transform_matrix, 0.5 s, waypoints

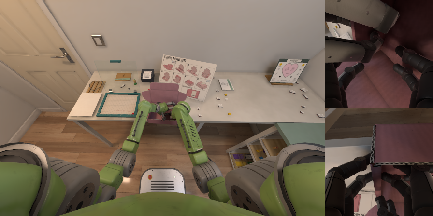R 511 -108 35, 40 -4 -91, 6 100 -1, 9, tips 19 -14 145, 18 11 142, -18 10 143, -18 -14 145. L 558 -71 50, 35 -70 -62, -9 64 -77, 62, tips 18 35 147, 18 -43 147, -18 -35 147, -18 35 147. Base. Head 0 56. Camera 99 0 735, 57 0 -82, 0 -100 0
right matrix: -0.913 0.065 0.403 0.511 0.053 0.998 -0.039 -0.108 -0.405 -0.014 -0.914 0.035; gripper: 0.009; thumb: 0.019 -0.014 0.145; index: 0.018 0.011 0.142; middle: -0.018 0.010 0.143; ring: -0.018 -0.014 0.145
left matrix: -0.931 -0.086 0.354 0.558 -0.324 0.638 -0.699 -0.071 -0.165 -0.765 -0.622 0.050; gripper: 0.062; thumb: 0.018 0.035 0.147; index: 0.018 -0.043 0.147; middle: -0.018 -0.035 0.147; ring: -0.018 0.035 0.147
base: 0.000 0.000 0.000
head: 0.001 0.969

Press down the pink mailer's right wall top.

right matrix: -0.914 0.065 0.401 0.513 0.054 0.998 -0.038 -0.108 -0.403 -0.013 -0.915 0.035; gripper: 0.000; thumb: 0.019 -0.002 0.139; index: 0.018 -0.004 0.136; middle: -0.018 -0.006 0.136; ring: -0.018 0.005 0.136
left matrix: -0.960 -0.047 0.275 0.552 -0.209 0.773 -0.599 -0.019 -0.184 -0.633 -0.752 0.102; gripper: 0.039; index: 0.018 -0.027 0.145
